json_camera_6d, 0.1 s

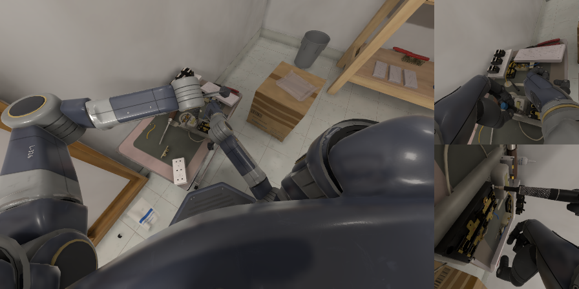R 17 -159 699, 48 -33 81, -80 -54 26, 13, tips 18 27 106, 18 67 108, 7 44 74, -10 40 66, -21 39 59. L -84 -132 583, -2 43 90, 23 88 -42, 5, tips 13 -37 124, 24 -54 125, 6 -59 126, -10 -43 56, -22 -42 51. Camera 1082, 0 -44 -90
{"right": {"position": [0.017, -0.159, 0.699], "rotation": [-0.355, 0.775, 0.524, -0.801, -0.541, 0.258], "gripper": 0.013, "thumb": [0.018, 0.027, 0.106], "index": [0.018, 0.067, 0.108], "middle": [0.007, 0.044, 0.074], "ring": [-0.010, 0.040, 0.066], "little": [-0.021, 0.039, 0.059]}, "left": {"position": [-0.084, -0.132, 0.583], "rotation": [0.973, -0.200, 0.116, 0.230, 0.879, -0.418], "gripper": 0.005, "thumb": [0.013, -0.037, 0.124], "index": [0.024, -0.054, 0.125], "middle": [0.006, -0.059, 0.126], "ring": [-0.010, -0.043, 0.056], "little": [-0.022, -0.042, 0.051]}}

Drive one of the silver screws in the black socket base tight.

{"right": {"position": [0.017, -0.159, 0.699], "rotation": [-0.355, 0.774, 0.524, -0.801, -0.541, 0.257], "gripper": 0.013, "thumb": [0.018, 0.027, 0.106], "index": [0.018, 0.067, 0.108], "middle": [0.007, 0.044, 0.074], "ring": [-0.010, 0.041, 0.066], "little": [-0.021, 0.039, 0.059]}, "left": {"position": [-0.085, -0.133, 0.584], "rotation": [0.756, -0.577, 0.309, 0.654, 0.686, -0.320], "gripper": 0.000, "thumb": [0.015, -0.052, 0.119], "index": [0.023, -0.050, 0.124], "middle": [0.006, -0.049, 0.121], "ring": [-0.011, -0.043, 0.056], "little": [-0.021, -0.041, 0.051]}}
